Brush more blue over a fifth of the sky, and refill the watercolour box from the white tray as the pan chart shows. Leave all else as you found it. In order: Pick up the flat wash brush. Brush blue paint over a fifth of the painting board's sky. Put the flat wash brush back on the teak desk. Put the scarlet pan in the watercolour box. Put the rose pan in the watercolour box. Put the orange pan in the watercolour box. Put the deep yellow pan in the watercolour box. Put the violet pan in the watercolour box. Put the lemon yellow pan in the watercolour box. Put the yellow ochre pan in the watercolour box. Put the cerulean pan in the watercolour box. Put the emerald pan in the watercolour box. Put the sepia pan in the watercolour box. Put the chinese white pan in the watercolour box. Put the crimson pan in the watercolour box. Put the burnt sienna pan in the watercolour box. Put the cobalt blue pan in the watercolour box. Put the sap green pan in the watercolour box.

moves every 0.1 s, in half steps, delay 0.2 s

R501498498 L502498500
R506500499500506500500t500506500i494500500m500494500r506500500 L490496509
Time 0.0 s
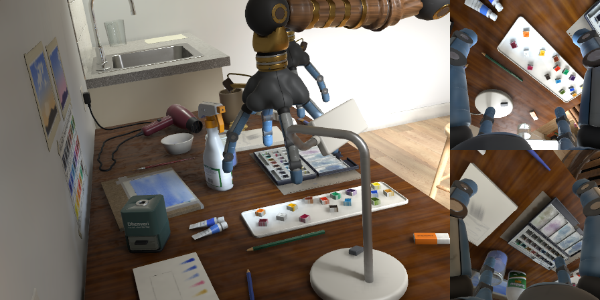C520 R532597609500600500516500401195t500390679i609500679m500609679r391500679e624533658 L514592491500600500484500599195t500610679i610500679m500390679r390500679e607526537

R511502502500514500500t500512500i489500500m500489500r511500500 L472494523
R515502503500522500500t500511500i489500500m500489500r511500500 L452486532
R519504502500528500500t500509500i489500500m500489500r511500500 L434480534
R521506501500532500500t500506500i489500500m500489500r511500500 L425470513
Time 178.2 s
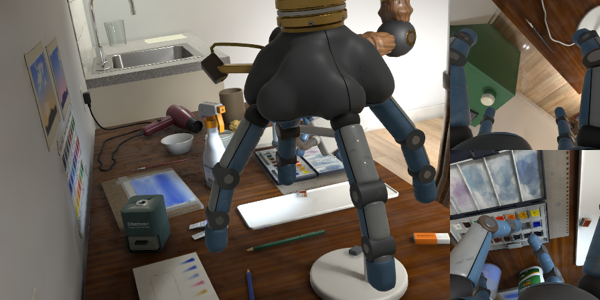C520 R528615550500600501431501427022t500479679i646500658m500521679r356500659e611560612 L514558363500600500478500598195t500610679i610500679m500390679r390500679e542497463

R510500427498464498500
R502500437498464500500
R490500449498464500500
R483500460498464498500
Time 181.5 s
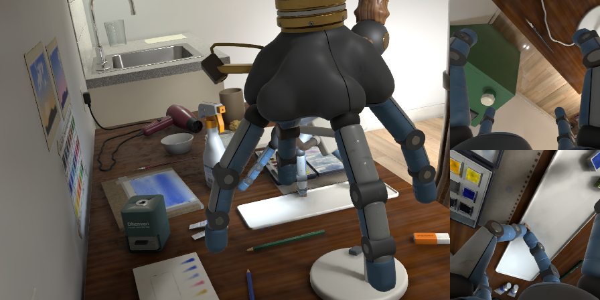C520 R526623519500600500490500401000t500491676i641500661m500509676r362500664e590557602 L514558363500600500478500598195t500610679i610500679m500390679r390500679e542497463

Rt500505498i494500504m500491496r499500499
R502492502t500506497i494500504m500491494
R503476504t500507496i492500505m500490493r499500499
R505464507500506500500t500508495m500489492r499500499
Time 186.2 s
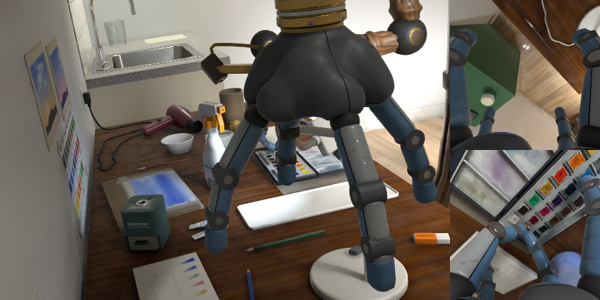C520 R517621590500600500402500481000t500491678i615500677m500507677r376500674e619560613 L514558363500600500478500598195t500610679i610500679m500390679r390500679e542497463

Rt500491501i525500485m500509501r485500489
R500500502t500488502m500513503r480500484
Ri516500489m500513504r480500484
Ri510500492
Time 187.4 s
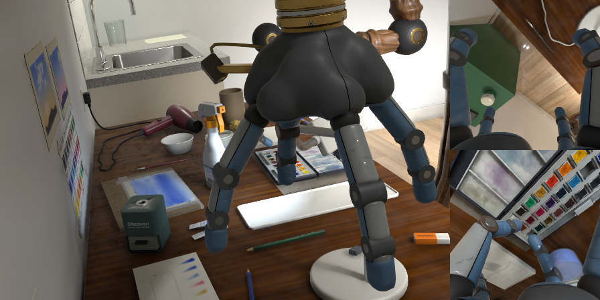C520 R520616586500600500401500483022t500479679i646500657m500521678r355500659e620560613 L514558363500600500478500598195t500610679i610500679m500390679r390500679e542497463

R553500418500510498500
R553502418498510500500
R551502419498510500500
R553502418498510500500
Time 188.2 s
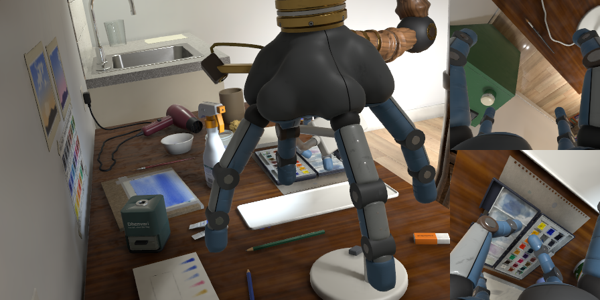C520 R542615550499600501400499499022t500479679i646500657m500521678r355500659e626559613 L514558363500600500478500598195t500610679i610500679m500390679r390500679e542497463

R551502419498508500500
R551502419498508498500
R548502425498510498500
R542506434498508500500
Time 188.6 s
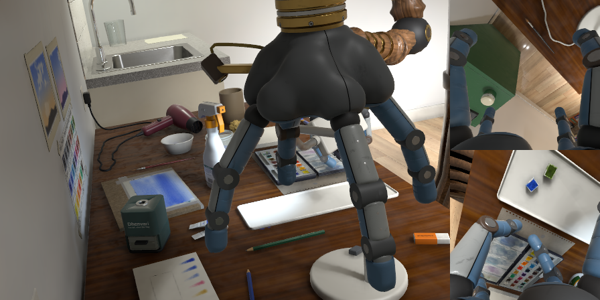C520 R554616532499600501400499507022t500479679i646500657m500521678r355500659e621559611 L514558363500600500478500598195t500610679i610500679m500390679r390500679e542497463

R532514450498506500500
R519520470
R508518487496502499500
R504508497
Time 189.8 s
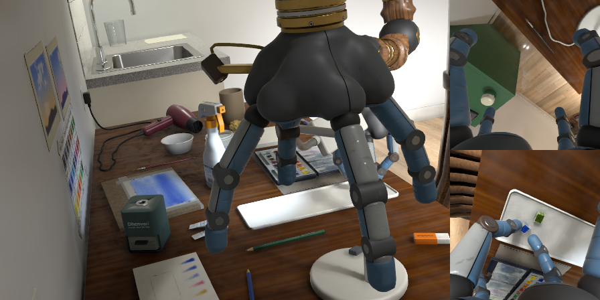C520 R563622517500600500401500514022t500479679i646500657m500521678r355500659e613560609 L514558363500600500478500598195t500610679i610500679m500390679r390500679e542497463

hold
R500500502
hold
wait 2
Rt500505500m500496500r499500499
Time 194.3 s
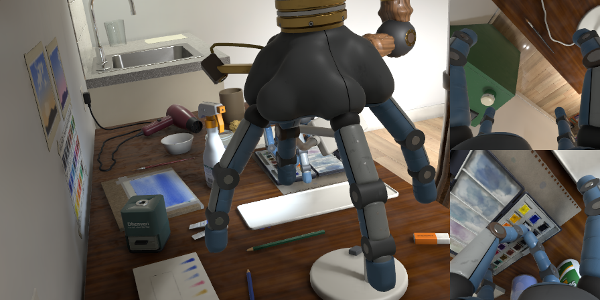C520 R525620552500600500402500481000t500492677i616500677m500509677r375500674e611560611 L514558363500600500478500598195t500610679i610500679m500390679r390500679e542497463

hold
hold
hold
hold
hold
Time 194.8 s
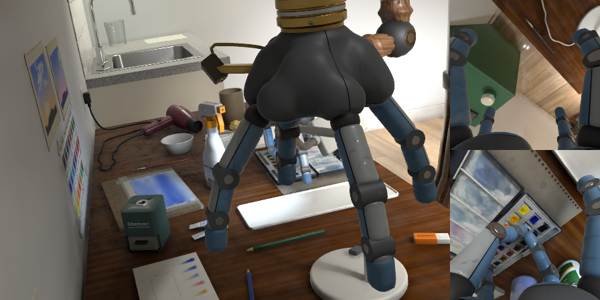C520 R525621552500600500402500481000t500492677i616500677m500509677r375500674e611560611 L514558363500600500478500598195t500610679i610500679m500390679r390500679e542497463

R504500501
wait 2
R501498504
hold
R500500502
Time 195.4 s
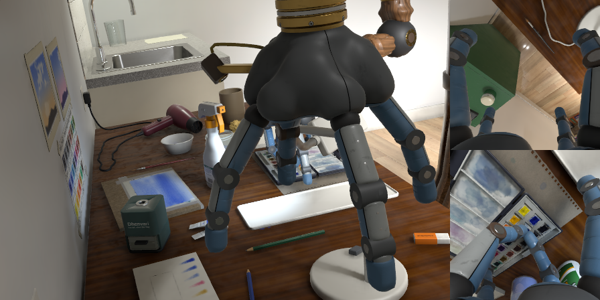C520 R525621552500600500402500481000t500493677i616500677m500509677r375500674e611560611 L514558363500600500478500598195t500610679i610500679m500390679r390500679e542497463

R500502502
R502504502
R502504502
hold
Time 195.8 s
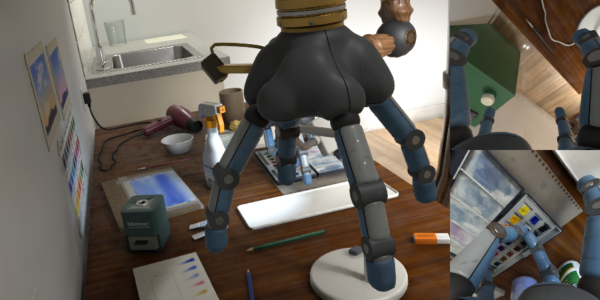C520 R525621553500600500402500481000t500493677i616500677m500509677r375500674e611560611 L514558363500600500478500598195t500610679i610500679m500390679r390500679e542497463

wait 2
Rt500507495i503500499m500488492r496500498
Rt500499498i514500493m500497497r486500490
Rt500490501i521500488m500508501r481500485
Rt500487502i517500490m500512503r485500488
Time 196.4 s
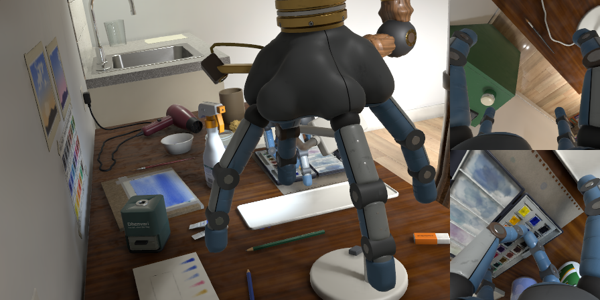C520 R525622552500600500402500481000t500493677i617500676m500509676r374500673e611560611 L514558363500600500478500598195t500610679i610500679m500390679r390500679e542497463

Ri516500489r490500491
Ri512500490r495500495
hold
Rr498500499
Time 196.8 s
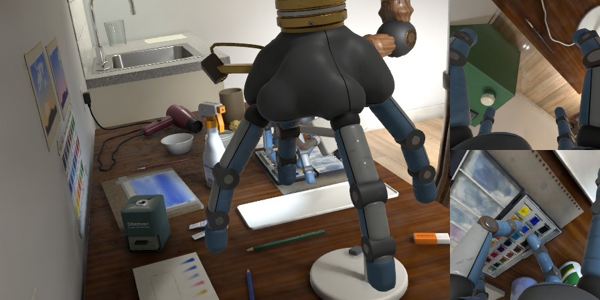C520 R525622552500600500402500481020t500480678i640500663m500519679r356500659e611560611 L514558363500600500478500598195t500610679i610500679m500390679r390500679e542497463

R502488502i503500497r499500500
R506470497i503500497
R521464482i503500497
R542472459500498500500i503500497
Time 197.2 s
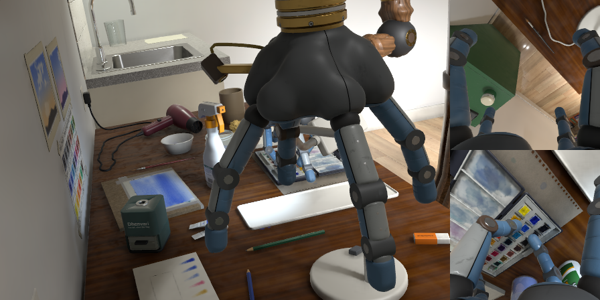C520 R525620552500600500402500481022t500479679i641500662m500520679r353500657e611560611 L514558363500600500478500598195t500610679i610500679m500390679r390500679e542497463

R561488441500494500500i507500494
R570500432500494500500i507500494
R573506427500494498500
R573506427500494498500i503500497
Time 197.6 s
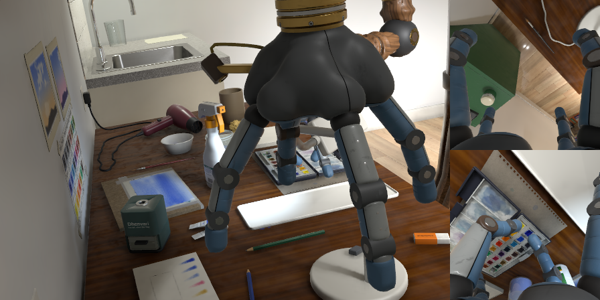C520 R535615542499600500402499478022t500479679i641500662m500520679r354500658e613560611 L514558363500600500478500598195t500610679i610500679m500390679r390500679e542497463

R573506429498494500500
R573506429498494500500
R567508428498494498500
R551510431498496498500
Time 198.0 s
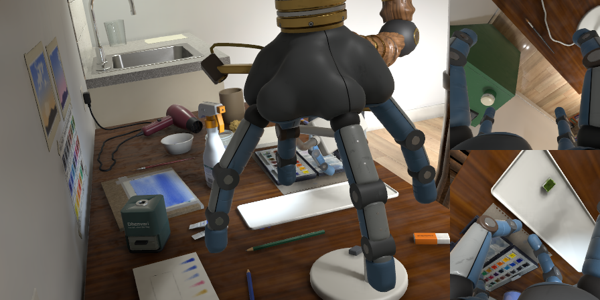C520 R552617526499600501403500474022t500479679i646500658m500520679r354500658e613560610 L514558363500600500478500598195t500610679i610500679m500390679r390500679e542497463

R531510442498496498500
R511510454
R497508470
hold
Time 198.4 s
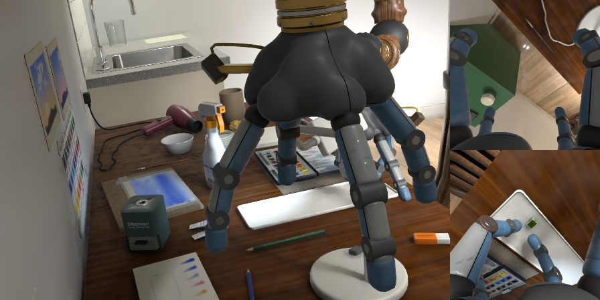C520 R562619511500600501404500471022t500479679i646500657m500520679r354500658e605560607 L514558363500600500478500598195t500610679i610500679m500390679r390500679e542497463

hold
hold
hold
R500504502
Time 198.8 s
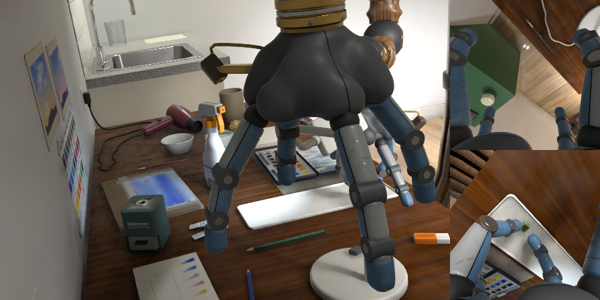C520 R561620509500600501404500471022t500479679i646500657m500520679r354500658e600559605 L514558363500600500478500598195t500610679i610500679m500390679r390500679e542497463

R499510504
R499512504
R500512502
R502508502
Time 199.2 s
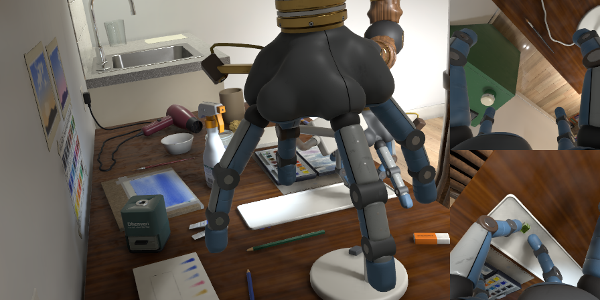C520 R561622509500600500404500471022t500479679i646500657m500520679r354500658e601559605 L514558363500600500478500598195t500610679i610500679m500390679r390500679e542497463

hold
R500500502
hold
hold
hold
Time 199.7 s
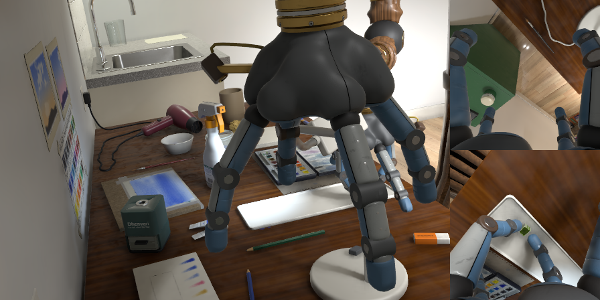C520 R561624509500600500404500471022t500479679i646500657m500520679r354500658e601559605 L514558363500600500478500598195t500610679i610500679m500390679r390500679e542497463

Rt500504500m500495500
hold
Rt500504500m500494500
Rt500504500m500494499
Rt500504500m500494499
Rt500505500m500494499
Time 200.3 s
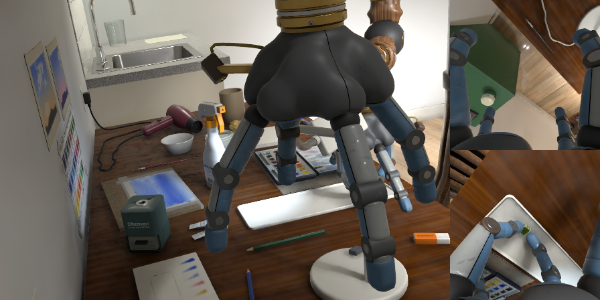C520 R561623509500600500404500471014t500483679i646500657m500516679r354500658e601559605 L514558363500600500478500598195t500610679i610500679m500390679r390500679e542497463

Rt500502498i499500501m500495497r501500501
Rt500504497i495500504m500492495r503500503
Rt500506497i493500506m500490495r504500504
Ri492500506r505500504
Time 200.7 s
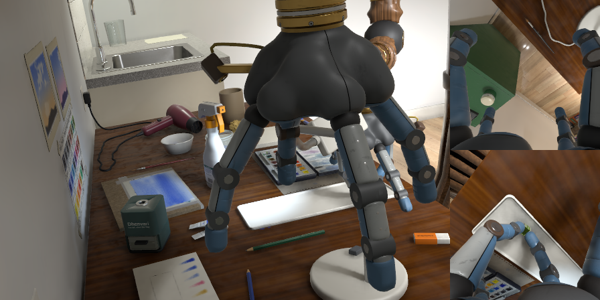C520 R561623509500600500404500471008t500485679i646500657m500513680r354500658e601559605 L514558363500600500478500598195t500610679i610500679m500390679r390500679e542497463

Rt500504498i493500505m500494497r504500504
Rt500503498i492500506m500493496r503500503
Rt500504498i494500504m500492496r502500501
R504494510t500505498i494500504m500491495r503500502
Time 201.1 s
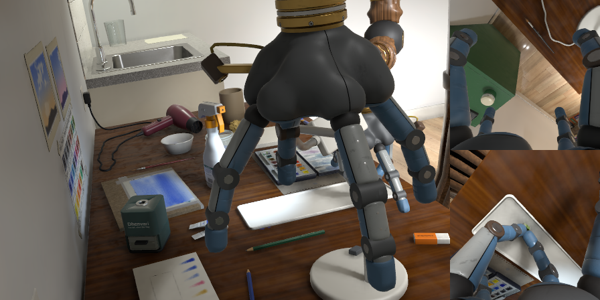C520 R561623509500600500404500471000t500490677i637500664m500507677r361500664e601559605 L514558363500600500478500598195t500610679i610500679m500390679r390500679e542497463

R505482517t500506497i493500504m500490494r503500502
R499472533t500507496i493500504m500489493
R490468552t500508495i494500504m500488492r499500499
R477472567500502502500t500509495i494500503m500487492r499500499
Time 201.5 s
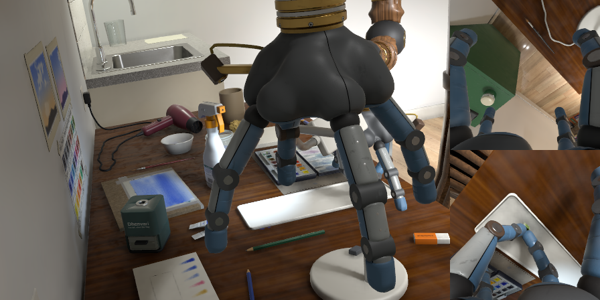C520 R561621510500600500404500471000t500489678i630500669m500507677r368500669e603559606 L514558363500600500478500598195t500610679i610500679m500390679r390500679e542497463

R462480577500504502500t500510494i494500503m500486491r499500499
R451488585502504500500i494500503m500485490r498500499e540500508
R448494588502504500500
R446496588502504502500i496500502r497500498
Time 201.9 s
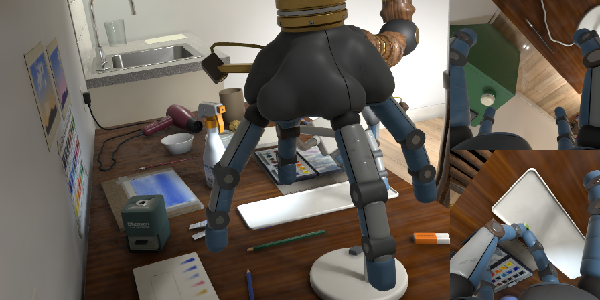C520 R555616524500600499404499473000t500490678i622500674m500507677r373500672e614560610 L514558363500600500478500598195t500610679i610500679m500390679r390500679e542497463

R447496586502504502500
R447496586
R446494588502504500500
R448494588
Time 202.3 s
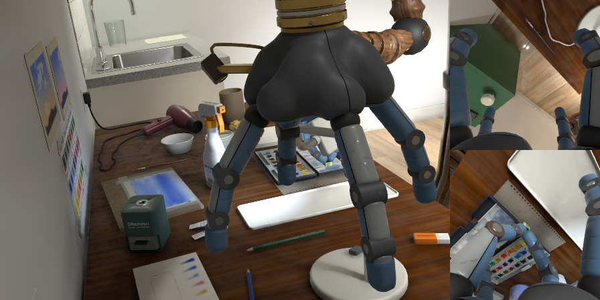C520 R543614542500600499403500475000t500490678i617500676m500507677r372500672e621559611 L514558363500600500478500598195t500610679i610500679m500390679r390500679e542497463

R447494586502504502500
R447496586502504502500
R447496586502504502500
R447496586502504500500
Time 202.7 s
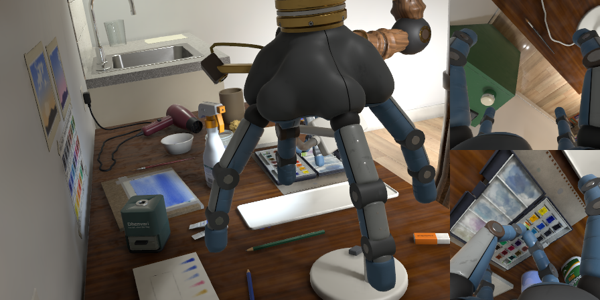C520 R531613561500600499403500477000t500490678i617500676m500507677r373500672e621559612 L514558363500600500478500598195t500610679i610500679m500390679r390500679e542497463

R447498584
R452506575500504500500
R459518559
R470526539
